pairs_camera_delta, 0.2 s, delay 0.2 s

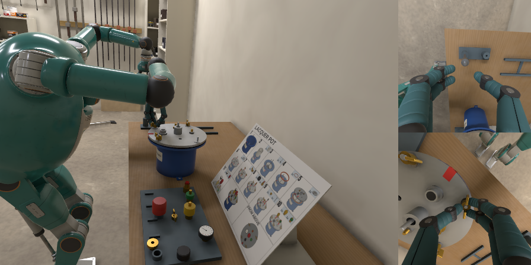R -185 -42 1073, -8 94 33, -85 -23 47, 6, tips 0 -12 146, 12 14 147, -12 9 146. L -304 -259 1429, -9 93 37, 97 -1 26, 34, tips 0 26 145, 12 -25 147, -12 -25 146. Base. Camera 561, 9 -93 -37

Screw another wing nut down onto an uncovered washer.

R: position x=-1 y=+1 z=+0 rotation rx=-0.6 ry=+4.8 rz=+1.8 grip=+7 thumb thumb_x=+0 thumb_y=-4 thumb_z=+0 index index_x=+0 index_y=+4 index_z=+0 middle middle_x=+0 middle_y=+4 middle_z=+0 | L: position x=+0 y=+0 z=+0 grip=-1 thumb thumb_x=+0 thumb_y=+0 thumb_z=+0 index index_x=+0 index_y=+0 index_z=-1 middle middle_x=+0 middle_y=+0 middle_z=+0
